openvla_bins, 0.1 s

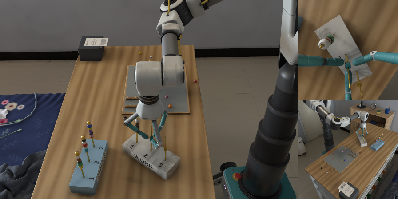R 9 149 1113, 4 75 66, 98 8 -16, 21, tips 0 -16 168, 15 9 167, -14 8 168. Base. Camera 1729, -4 -75 -66

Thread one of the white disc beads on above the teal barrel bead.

128 128 128 128 128 128 35 128 128 128 127 127 128 128 128 128 128 128 128
